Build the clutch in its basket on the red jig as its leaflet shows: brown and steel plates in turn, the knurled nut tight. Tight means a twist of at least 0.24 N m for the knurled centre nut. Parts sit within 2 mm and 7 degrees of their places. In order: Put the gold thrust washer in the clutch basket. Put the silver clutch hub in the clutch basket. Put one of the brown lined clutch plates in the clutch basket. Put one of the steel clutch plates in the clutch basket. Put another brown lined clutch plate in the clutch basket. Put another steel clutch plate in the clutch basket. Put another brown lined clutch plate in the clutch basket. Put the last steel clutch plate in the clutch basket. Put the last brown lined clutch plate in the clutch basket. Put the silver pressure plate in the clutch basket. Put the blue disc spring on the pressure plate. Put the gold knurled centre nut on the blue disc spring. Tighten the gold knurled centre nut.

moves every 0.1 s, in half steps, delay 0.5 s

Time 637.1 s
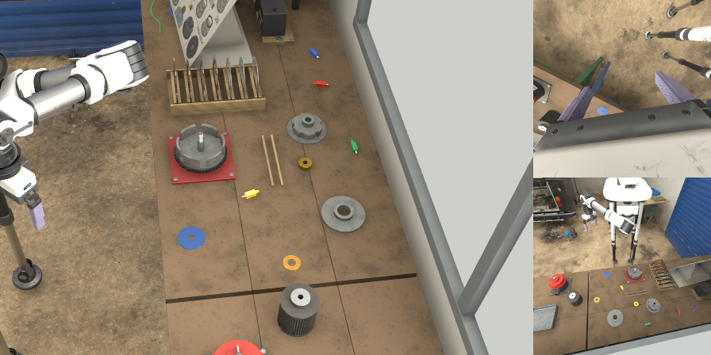C551 R397802470500600497417502555110e442772544

hold
B500498500
B501493500
B501485500
B502478500
B502472500
B503467500
B503462500
B503460500
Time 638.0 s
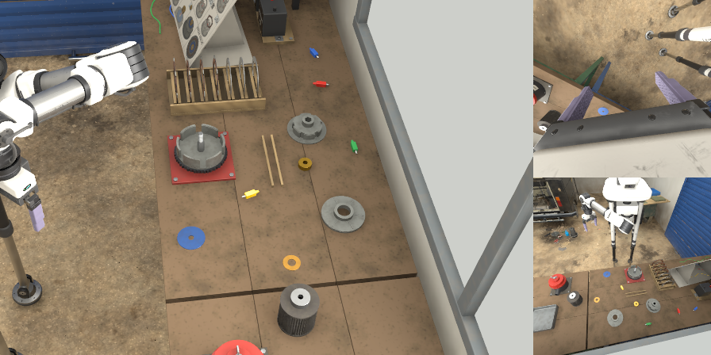C551 R397802468500600497417502555110e442772543

B503459500
B504460500
B504461500
B503465500
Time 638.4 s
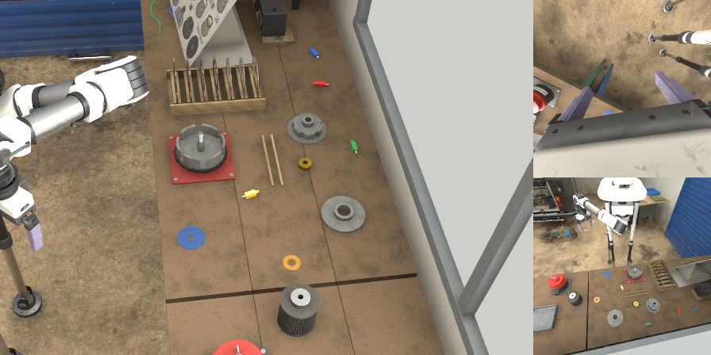C551 R398802456500600497417502555110e443772532

B502469500
B502475500
B502481500
B501488500
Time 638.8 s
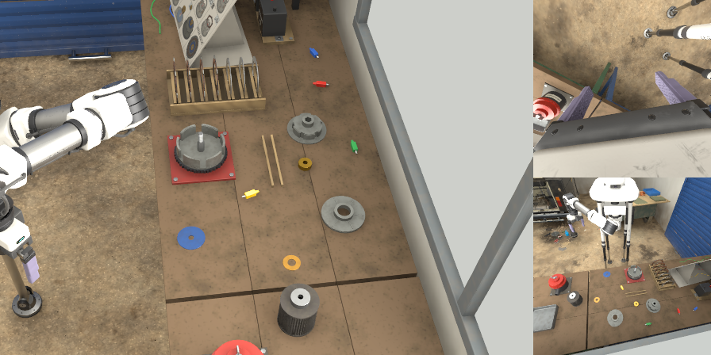C551 R400802439500600497417502555110e445772515

hold
hold
hold
hold
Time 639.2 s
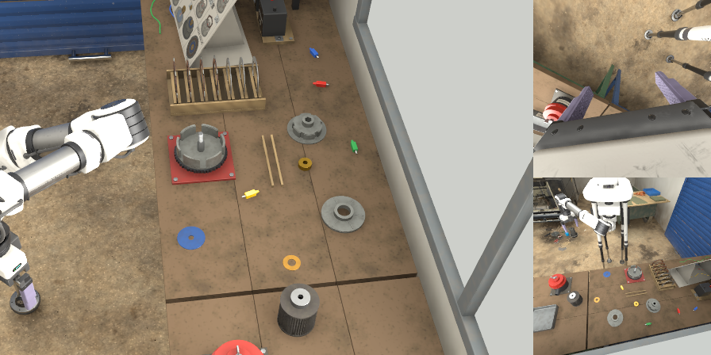C551 R401802426500600497417502555110e446772501

hold
R520508509496490502460
R542516519492480504460
R568524532488470507460
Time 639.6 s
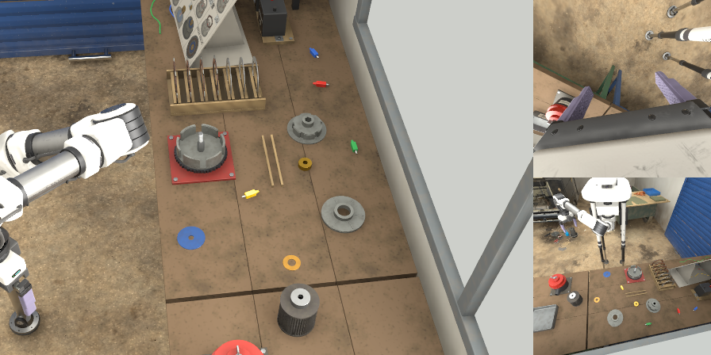C551 R402802425500600497417502555110e447772498

R584528540485460507463
R598534548483454508500
R606534551481450506500
R608534552478448504500e487564617
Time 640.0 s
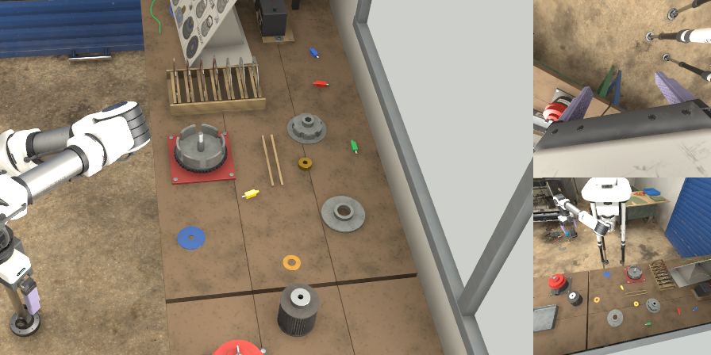C551 R404803426499600495414502551110e447773500

R608534555477446501500e479564609
R608534555478446500500e472562602
R609532553478446497500
R609532553480448494500
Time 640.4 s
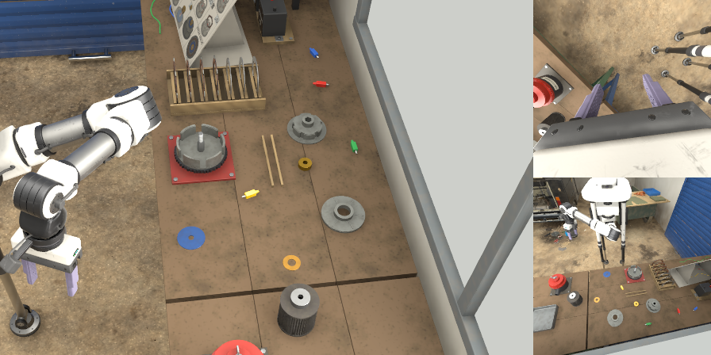C551 R425810435497598481402501519068e449785527

R610534556481448492500
R609536553480448491500
R608538552481448489500
R608538552485448487500e471544538
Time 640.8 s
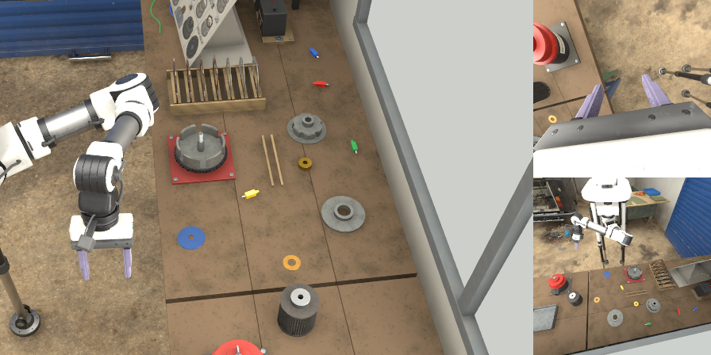C551 R445816445505594467401500485068e446796544

R609540550486450485500e477540530
R609542550487450484500
R607544549487452484500
R606546546490452483500
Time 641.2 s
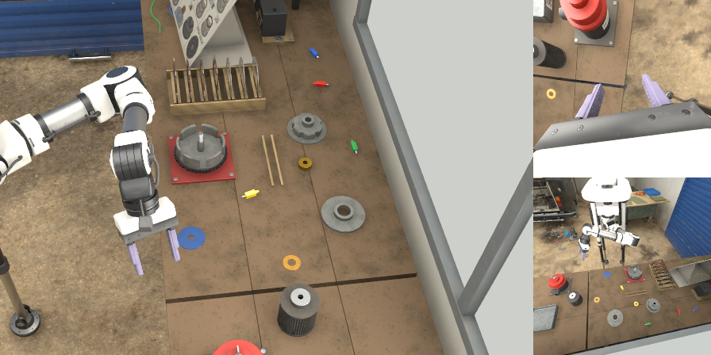C551 R468824456524588459414500449068e438806560

R606548543492454483500
R606550543494456481500
R603552541495458482500
R598552538497462483500
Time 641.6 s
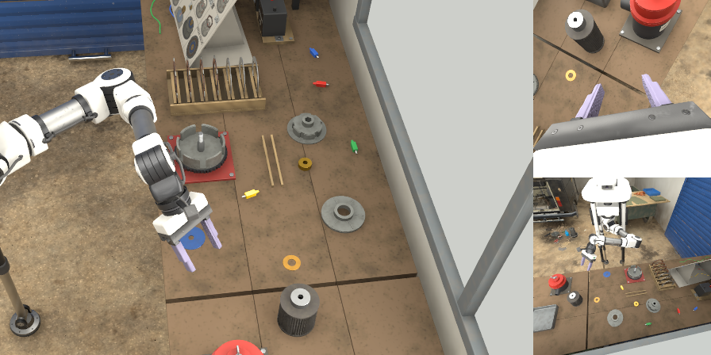C551 R494833468550579464442500419068e431816567

R588550531499466484500
R567544522500476490500
R547534513500486493500
R525518505501494496500
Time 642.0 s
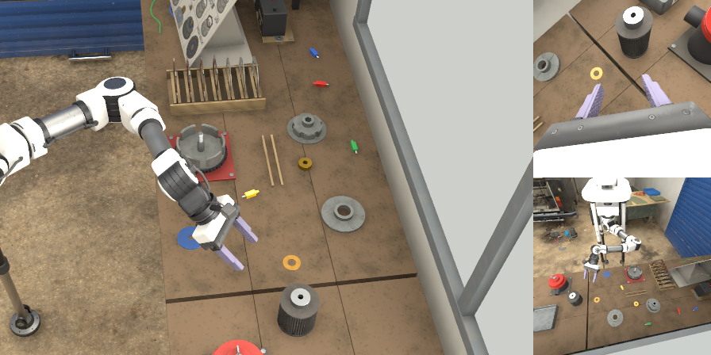C551 R513842477566571477467500406068e432821567

hold
hold
hold
R500496500e499500497
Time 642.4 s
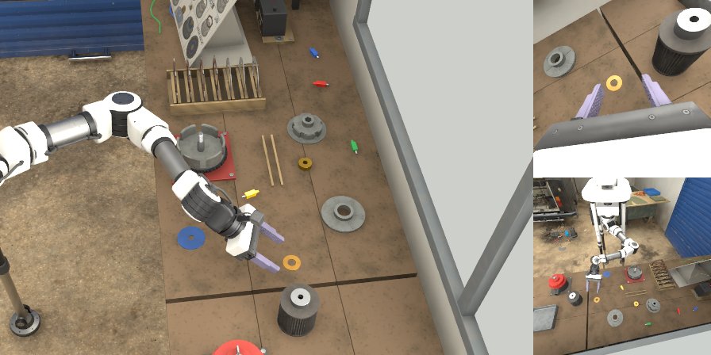C551 R531853483575565491489500401068e435829561

R500486500e499490497
R500470500e501472498
R500458500e503460499
R501452498e503458499
R501458498e501462498
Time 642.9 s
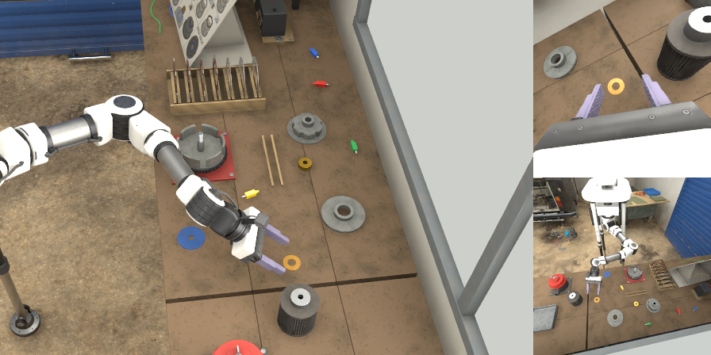C551 R532854484576564492489500401068e436830560

R500460500e501460498
R500462500e500462500
R500464500e500464500
R500464500e500464500
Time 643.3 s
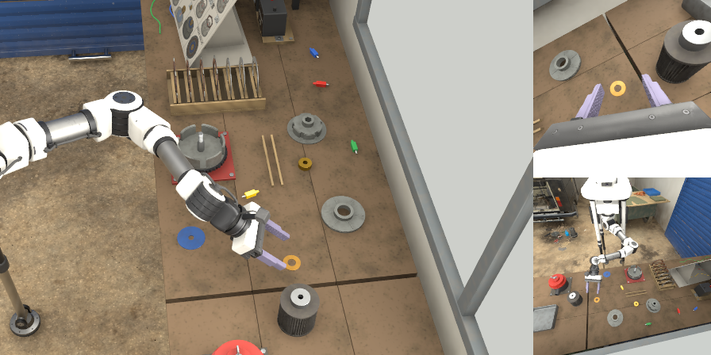C551 R532847484576564492489500401068e436823560

R500464500e500464500
R500464500e500464500
R500466500e500464500
R500466500e500466500
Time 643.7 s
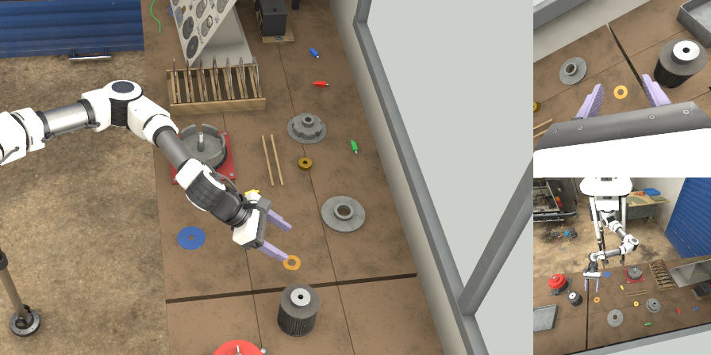C551 R532839484576564492489500401068e436816560

R500470500e500468500
R500478500e498474499
Re498484499
hold
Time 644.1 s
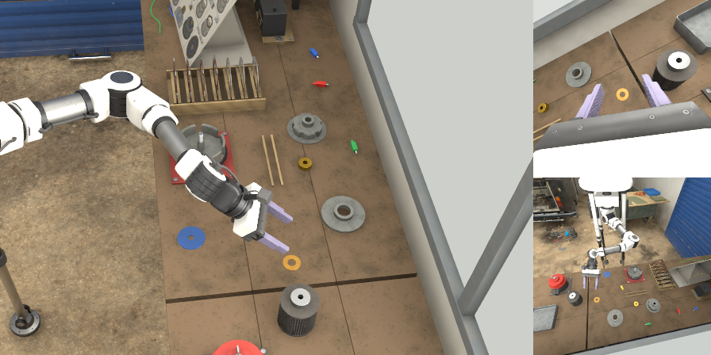C551 R532830483576564492489500401068e436807560

hold
hold
hold
R498522506500506500500
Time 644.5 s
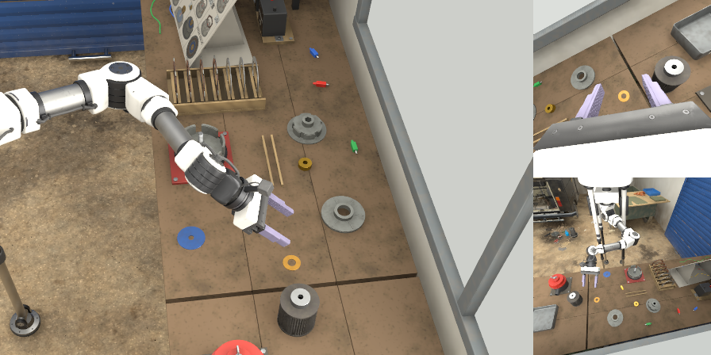C551 R532825483576564492489500401068e436802560

R498548513500514500500
R501576520500520500500
R501592523500524500500
R503600521500524500500
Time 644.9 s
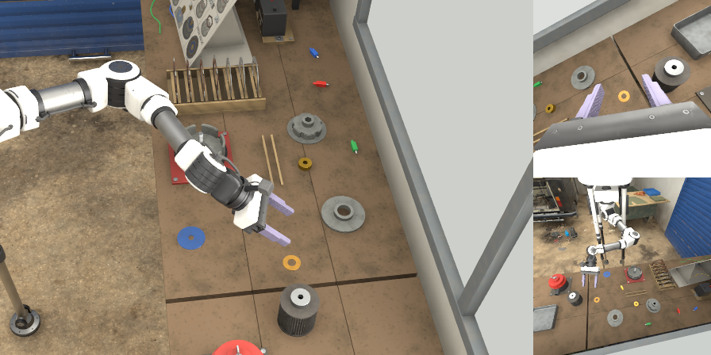C551 R532825484576564492489500401068e436802560

R508596517498522499500
R509578511498516499500e485524504
R508556506500510500500
R505528503
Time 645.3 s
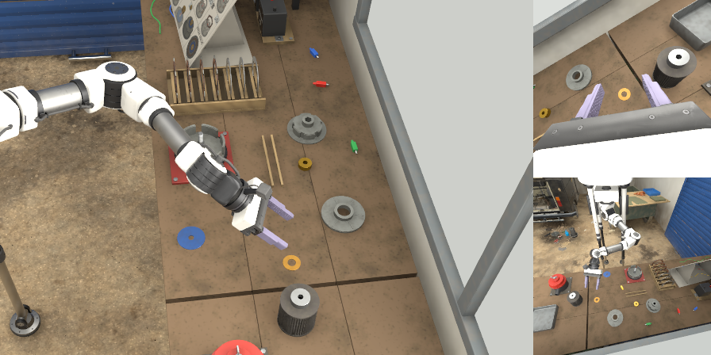C551 R532834486575564486481500402068e432806563

hold
R500500500
hold
R501502498500500500488
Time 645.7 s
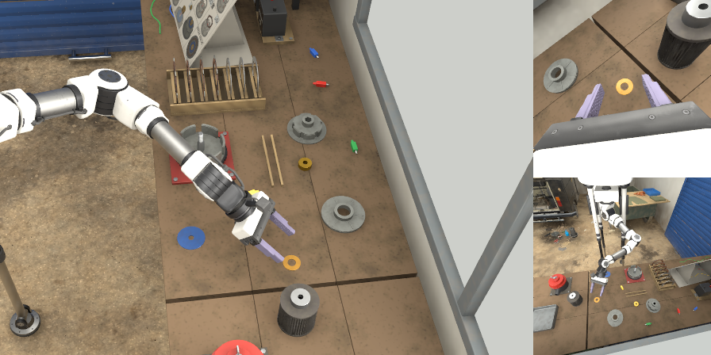C551 R534853489573564474466500406068e426815566

R509516497
R517530492
R520534492
R516530494
R511526495
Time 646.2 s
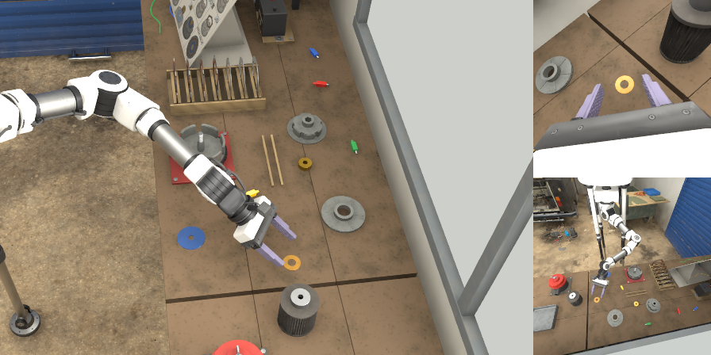C551 R535857490572564473465500406068e426815565

R507520497
R503510499
hold
R503508499502500501481
